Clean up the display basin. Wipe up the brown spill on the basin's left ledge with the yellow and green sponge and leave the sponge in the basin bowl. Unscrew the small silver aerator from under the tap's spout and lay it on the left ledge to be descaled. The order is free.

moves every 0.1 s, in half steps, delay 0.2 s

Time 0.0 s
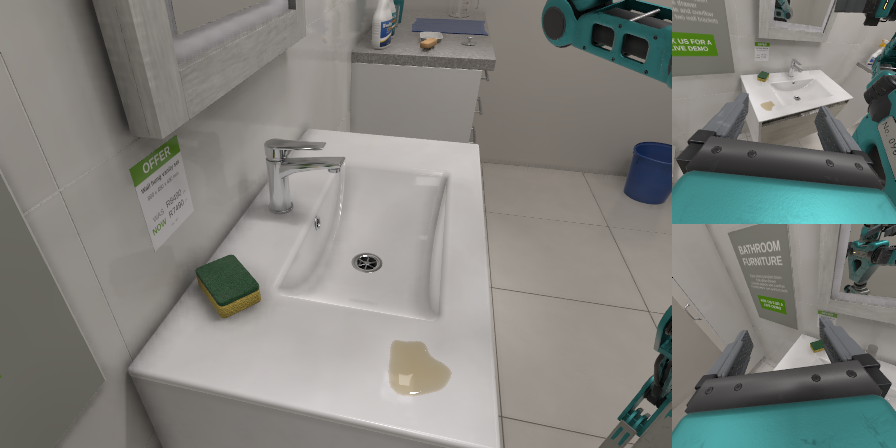C535 R556496370411521460459498591094e602533447 L604523281429526566568499573094e654578222

hold
R491496490500496498500
R475490475499490494500
R456484455500482490500
R440480443499474488500
R431484437501470485500
R427488440503468487500
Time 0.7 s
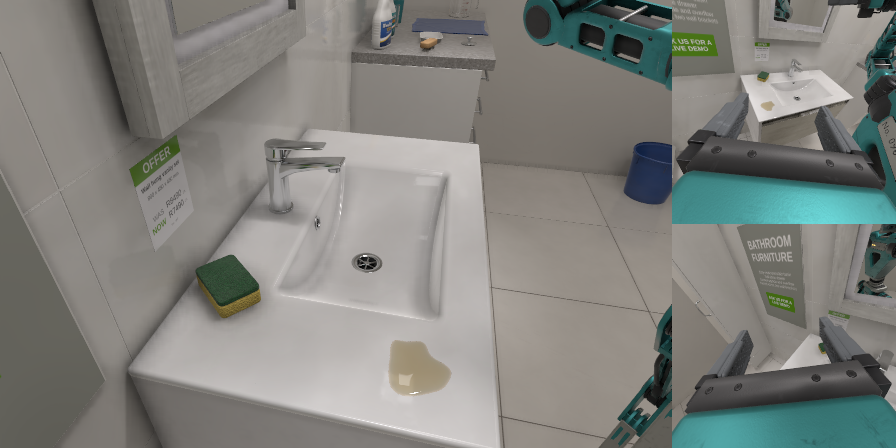C535 R549494363417526451450501586094e592531444 L604523281429526566568499573094e654578222

R425498446504466491500
R423508455505464495500
R420524468506464499500
R419540479505466505500
R422556495502472510500
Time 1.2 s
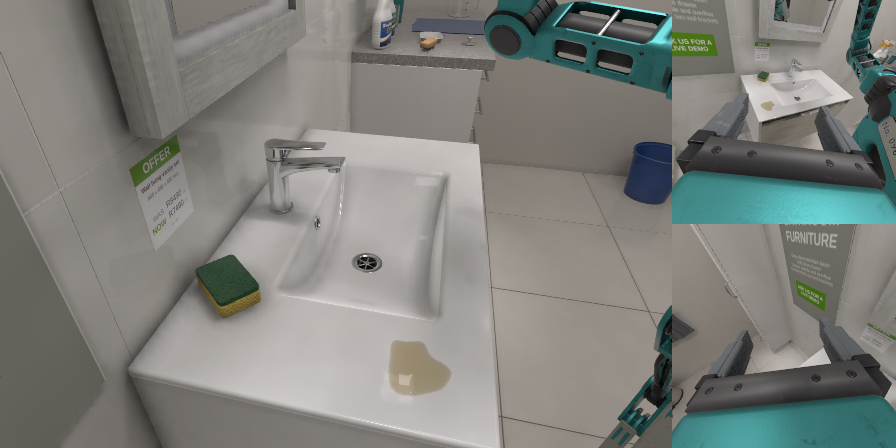C535 R528493348440535428425504566094e572533430 L604523281429526566568499573094e654578222

R428568510501478514500
R435576522499488519500
R445582528495500522500
R452584532491512523500e575452545
R455584536489520523500
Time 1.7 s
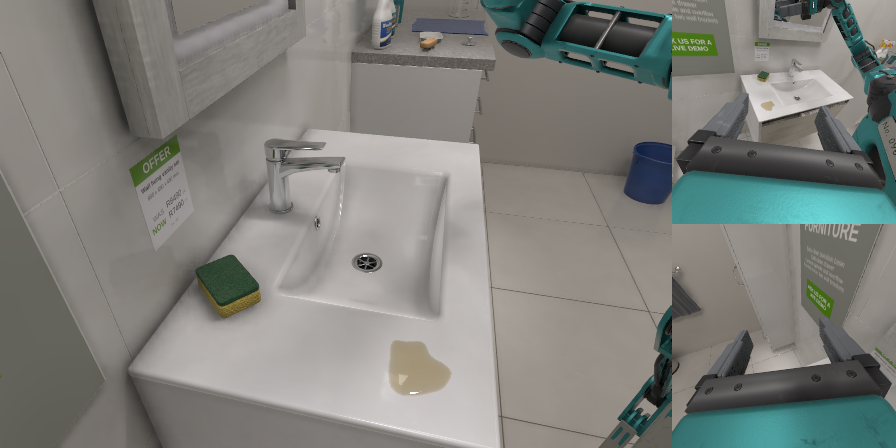C535 R508511349452530418413494549094e579535436 L604523281429526566568499573094e654578222

R458578537489526521500
R465572533492532518500
R476558527494530516500
R483542516495524512500
R487532514494522510500e492454485
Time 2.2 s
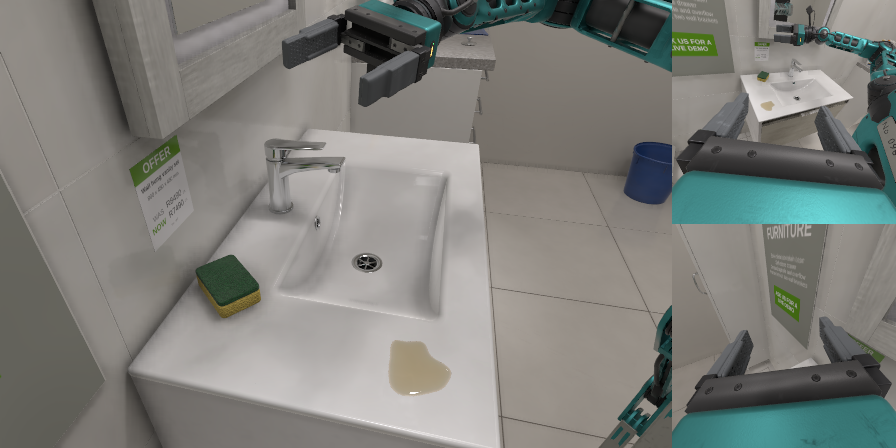C535 R497533359430513430429483568094e593525443 L604523281429526566568499573094e653578222

R486534512494524510500
R482538517494530510500
R482542517494534510500
R483542516494534510500
R483542516496536509500
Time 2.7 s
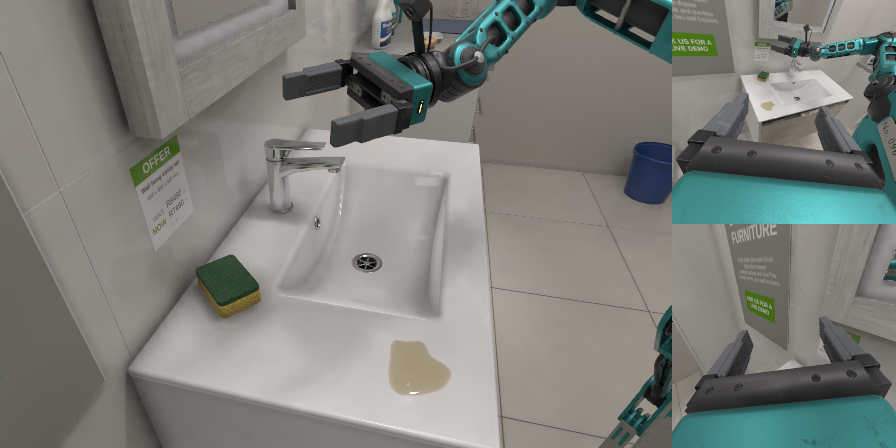C535 R493543363414501449450481584094e590516440 L604523281429526566568499573094e653578222

R483538513496536507500
R484536510495536505500
R484536512497538505500
R484536510497538503500
R483534508497536503500
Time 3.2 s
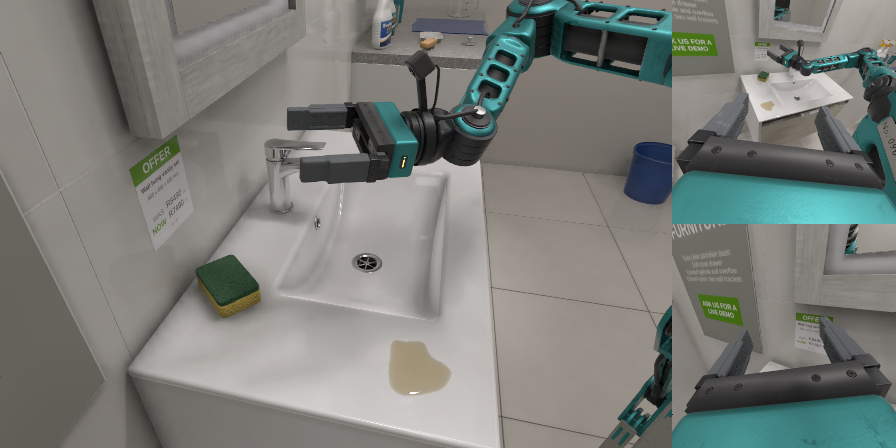C535 R489554367402494481482483597094e581535438 L604523281429526566568499573094e653578222

R485532506496536501500
R484534504494536500500
R484534502493536498500
R484534500493536496500
R481534499492534494500
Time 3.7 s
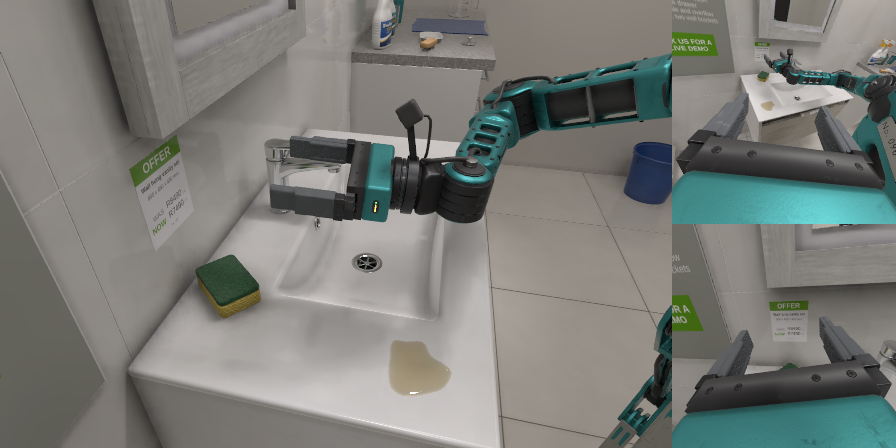C535 R484564369402493517517487598094e576566425 L604523281429526566568499573094e653578222

R479536499489534490500
R479538499486532487500
R479538497484530485500
R476538496484528483500
R476540494481524482500
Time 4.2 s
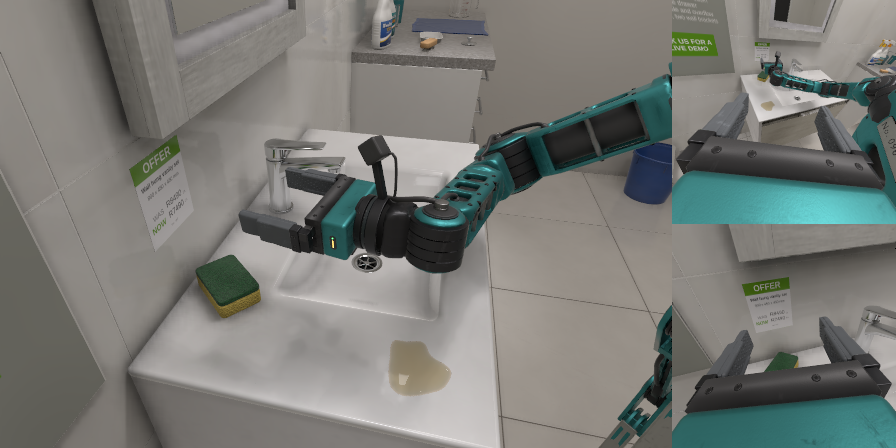C535 R478574368412505547547493588094e569580404 L604523281429526566568499573094e653578222

R474540496478520479500
R472540497478516477500
R472540497475514475500
R472540497475510475500
R472536497475506475500
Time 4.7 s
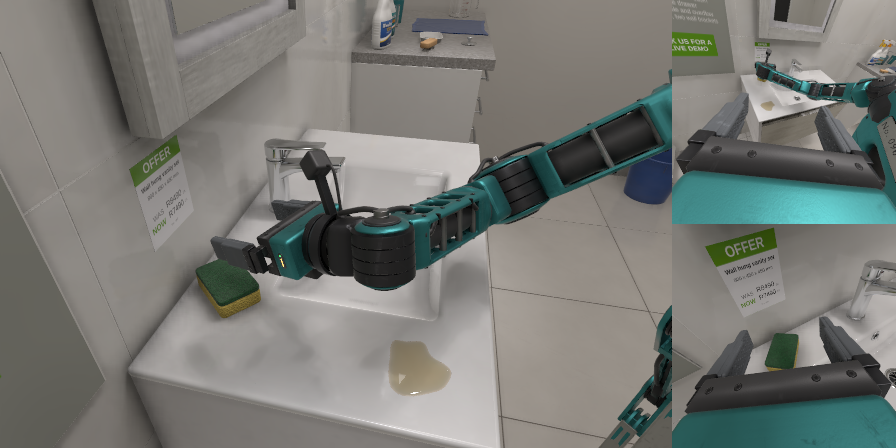C535 R471585367427532561563498577094e564581386 L604523281429526566568499573094e653578222

R475534498478502477500
R479528499481500480500
R485520499486500485500
R491510498491500490500
hold
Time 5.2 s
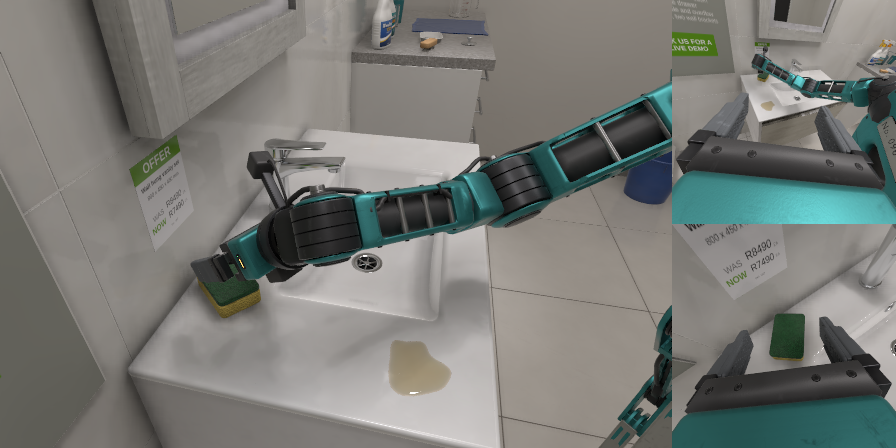C535 R464594367440558554567500575094e559576376 L604523281429526566568499573094e653578222

R498500500498498500500
R500502502
hold
hold
R494516508500502498500
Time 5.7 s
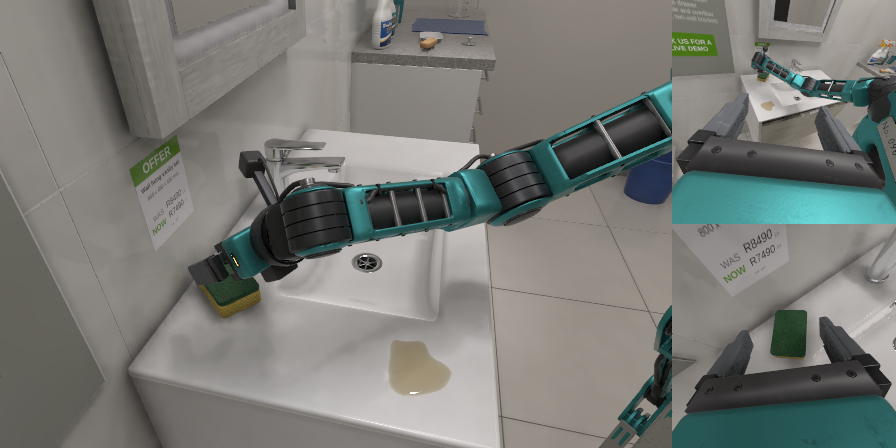C535 R464595366441562552566500575094e559574375 L604523281429526566568499573094e653578222

R490532517497504497497
R486544520
R484546520498502499495
R484544518
R485538516
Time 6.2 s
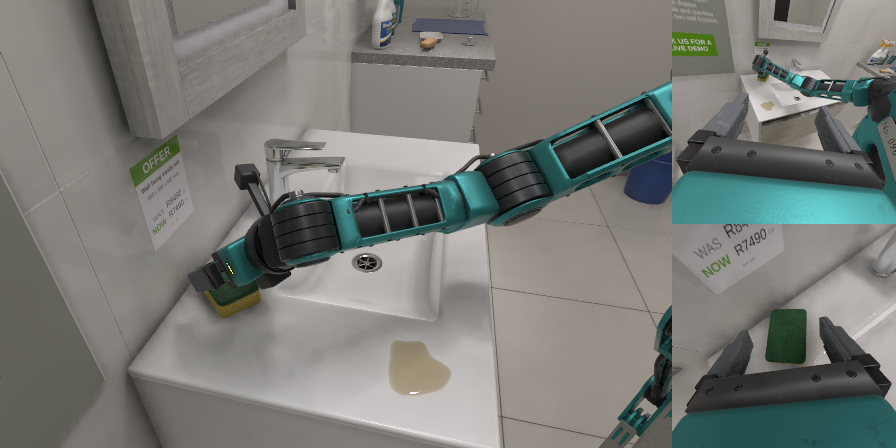C535 R461603370443563552568500574094e558574375 L604523281429526566568499573094e653578222

R486532512500500500497
R488526509
R493516506
hold
hold
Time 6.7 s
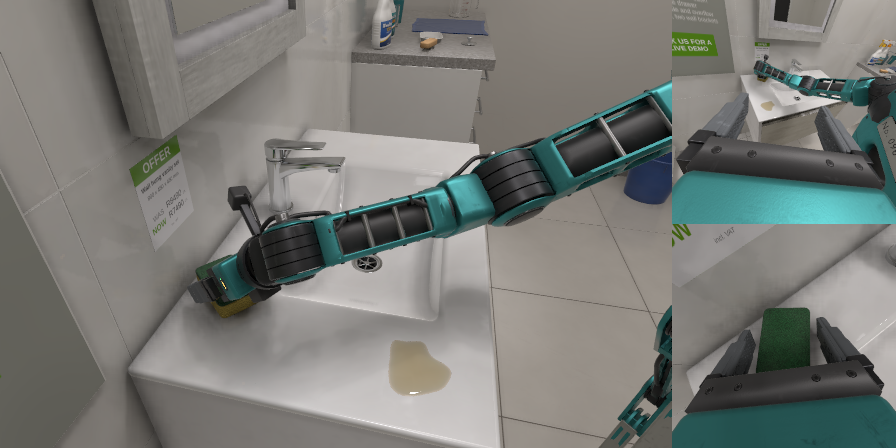C535 R458612374444564552568500573086e557572372 L604523281429526566568499573094e653578222

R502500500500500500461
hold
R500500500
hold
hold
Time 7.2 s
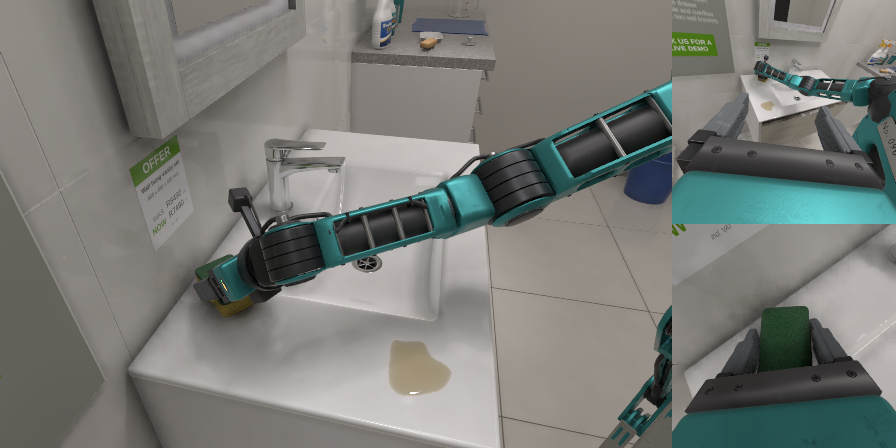C535 R458612374444564552568500573064e557572372 L604523281429526566568499573094e653578222

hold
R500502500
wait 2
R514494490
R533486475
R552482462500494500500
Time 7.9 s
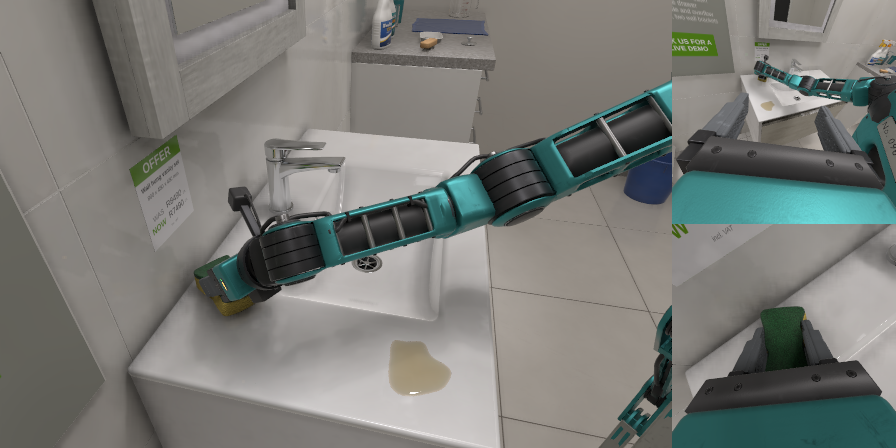C535 R458612374444564552568500573049e557572372 L604523281429526566568499573094e653578222

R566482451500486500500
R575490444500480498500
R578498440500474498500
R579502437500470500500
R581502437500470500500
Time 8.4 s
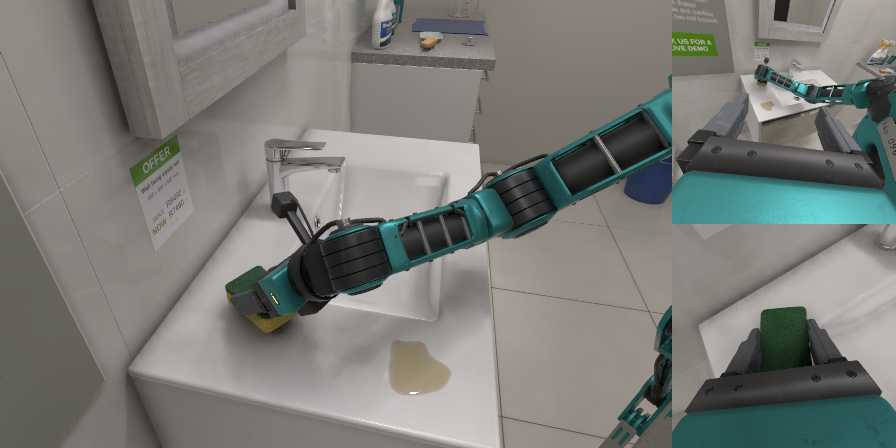C535 R475608361438564545559500581062e565583380 L604523281429526566568499573094e653578222

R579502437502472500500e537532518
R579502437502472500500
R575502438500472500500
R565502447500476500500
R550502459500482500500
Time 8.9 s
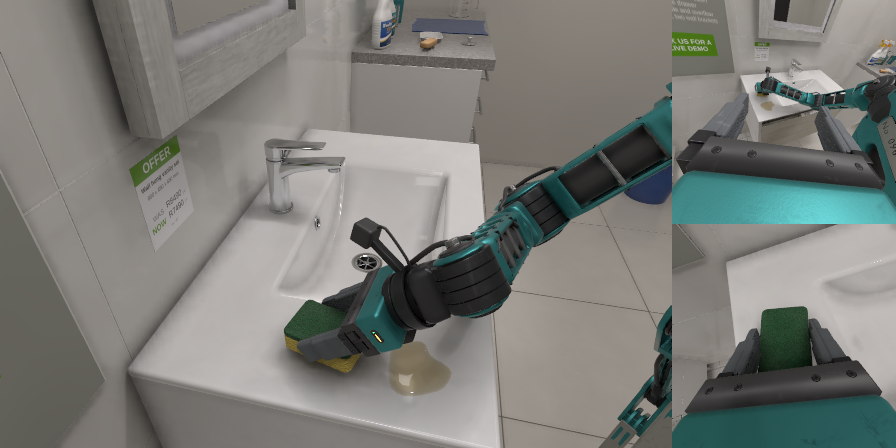C535 R497609344428564526534500594064e575593388 L604523281429526566568499573094e653578222

R534502473500488500500
R517500487
hold
hold
hold
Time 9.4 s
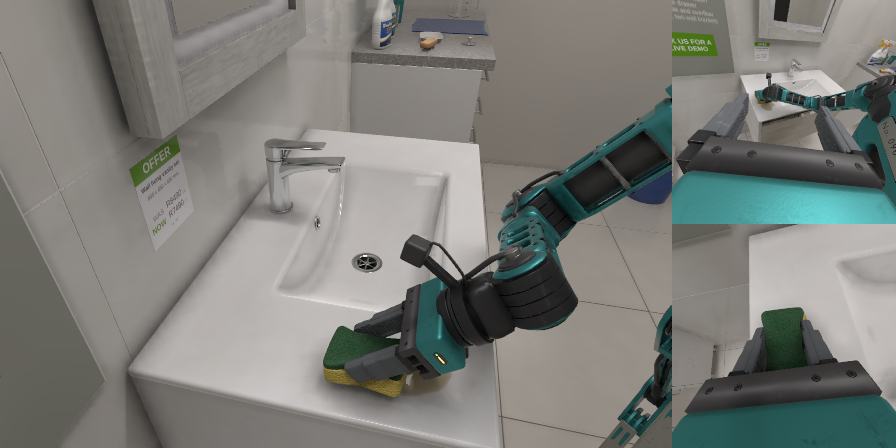C535 R507609336425564517522500597049e579596389 L604523281429526566568499573094e653578222

R515506492
R532514486
R543518483500498500500
R548518484
R548516486
